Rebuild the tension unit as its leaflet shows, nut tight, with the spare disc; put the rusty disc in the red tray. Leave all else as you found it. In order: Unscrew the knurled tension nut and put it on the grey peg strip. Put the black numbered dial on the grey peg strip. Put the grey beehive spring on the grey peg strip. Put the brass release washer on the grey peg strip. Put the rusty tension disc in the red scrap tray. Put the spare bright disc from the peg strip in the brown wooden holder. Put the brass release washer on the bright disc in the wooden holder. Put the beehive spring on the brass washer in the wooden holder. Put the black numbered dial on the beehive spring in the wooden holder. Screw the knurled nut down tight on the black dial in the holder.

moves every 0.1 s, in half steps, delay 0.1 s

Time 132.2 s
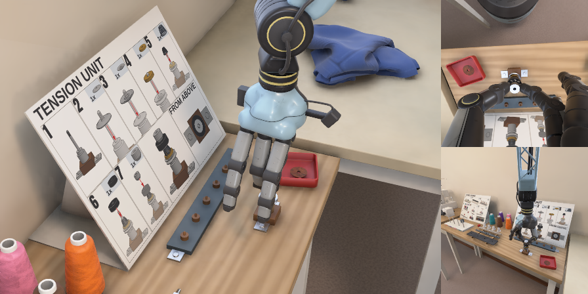C535 R522672473500600500445500416017t500479675i530595676m500519677r470595676e589508469

R500500500501418498500t500499500m500501500
R500500500503390499500
R500500500502388501500t500499500m500501500
R500500500500390500500t500499500
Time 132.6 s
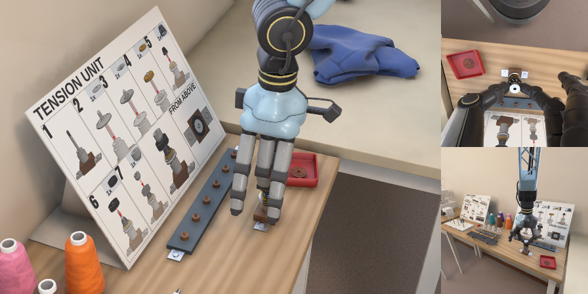C535 R522672473500600500477500403019t500478676i530595676m500521678r470595676e590509473

R499500502500390500500t500498500i500502499m500502500r500502499
R498500499500392500500
R501500498500394500500
R500500500500396500500i500511494r500511494
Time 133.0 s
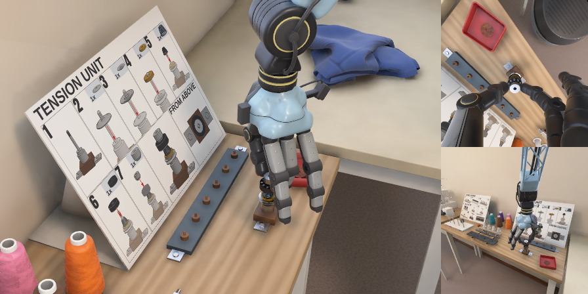C535 R522672473500600500553500415023t500476676i530596675m500522678r470596676e594512484

R500500500500396500500t500499500i500519490r500517490
R500500500500398500500i500517490m500501500r500518489
R500500500500400500500i500516489r500516489
R500500500500402500500i500511492r500511491
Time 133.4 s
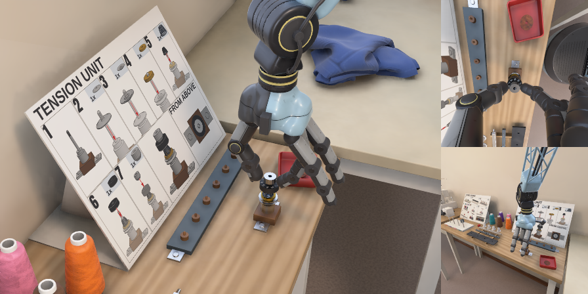C535 R522672473500600500596500474024t500475676i530613667m500523678r470612667e598518495

R501500498500402500500i500508494r500507494
R501500498500402500500i500503497r500504496
R500500500500402500500i500501499r500503497
R500500500500404500500r500505496
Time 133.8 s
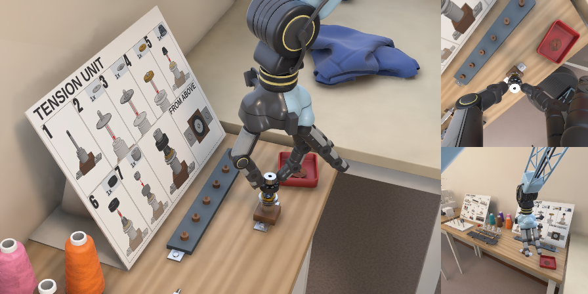C535 R522672473500600500594500534025t500475676i530623658m500523678r470620661e602524505

R502502501500404500500i500501499
R502502501500404500500
R502500501500406500500
R500500500500408500500
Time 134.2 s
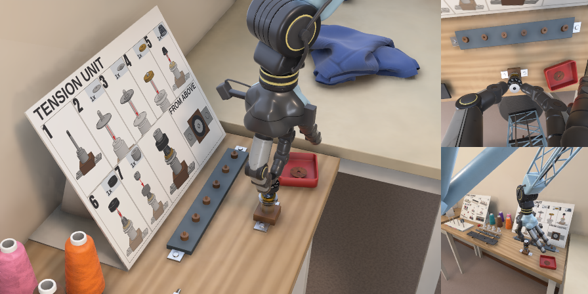C535 R522672473500600500542500591025t500475676i530624657m500523678r470623659e605532514

R500500500502408501500
R500500500502408501500
R502500501501410498500
R500500500501410498500t500503500m500497500
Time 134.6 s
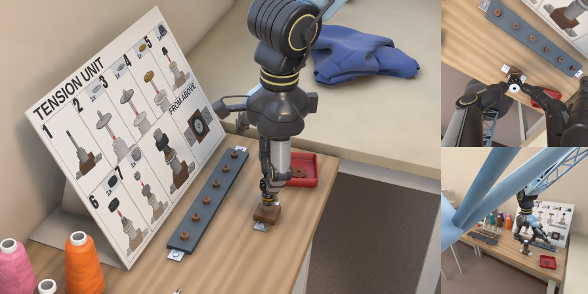C535 R522672473499600500478500597025t500475676i530624657m500523678r470623659e607539521

R500500500501410498500t500505500m500495500
R500500500500414500500t500505500
R500500500500440500500t500502499m500498499
Rt500503499i500496503m500494498r500499500
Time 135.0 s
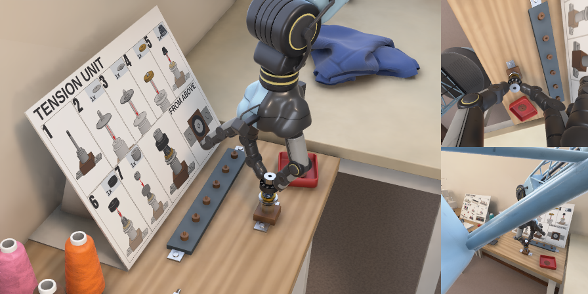C535 R522672473500600500424500565019t500478676i530624657m500520678r470623659e609546526

R500500500t500505498i500493506m500492497r500494505
Ri500492506r500492507
R500500500500500500500t500506498i500492506m500492497r500493505
Ri500492506r500494504
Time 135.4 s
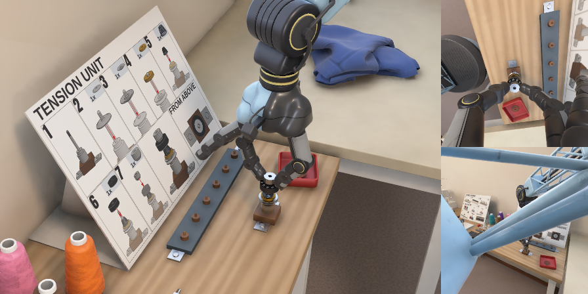C535 R522672473500600500417500556017t500479676i530618662m500519678r470616665e609548527

Ri500492505r500495504
R500498500500502500500i500492505r500493505
R500498500500528500500i500492505
R500500500500562500500i500492505r500498501
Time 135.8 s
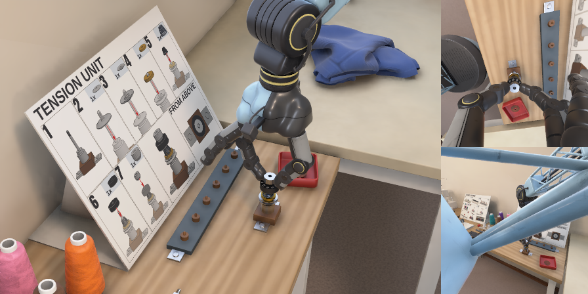C535 R522672473500600500417500556017t500479676i530608669m500519677r470609670e609548527

R501500498500584500500i500492505r500502499
R501498498500590500500i500492504
R500500500499592502500
R498498499499592502500
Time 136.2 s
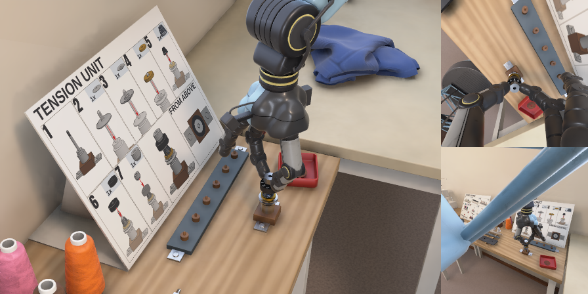C535 R522672473500600500456500590017t500479675i530599675m500519677r470605672e607542522

R498500499499592502500i500498501
R498500499500592500500
R498498499500592500500
R498500499500592500500
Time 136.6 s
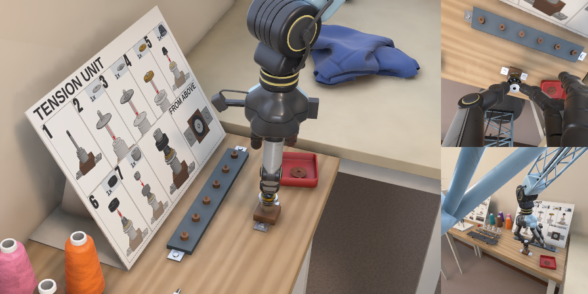C535 R522672473500600500520500598017t500479676i530595676m500519677r470606671e605534516

R498500499499592502500
R498498499499594502500
R499498502499596502500
R499500502500598500500
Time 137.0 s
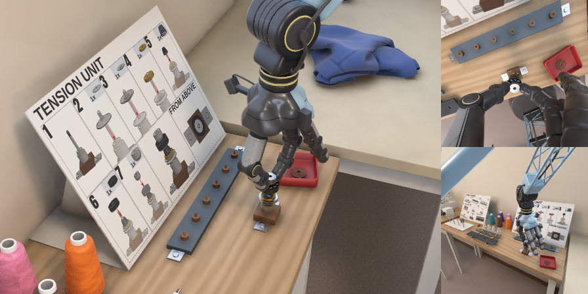C535 R522672472500600500576500565017t500479675i530595676m500519677r470606671e603527508

R499500502500600500500
R499500502500600500500
R500500500500600500500
R499500502500600500500
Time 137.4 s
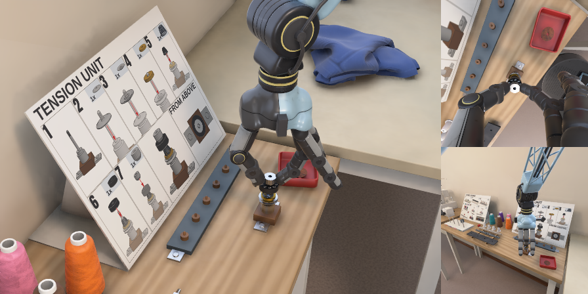C535 R522672473500600500600500500017t500479675i530595676m500519677r470606671e599520499

R499500502500602500500
R500500500500604500500
R500500500500604500500
R502498501500606500500
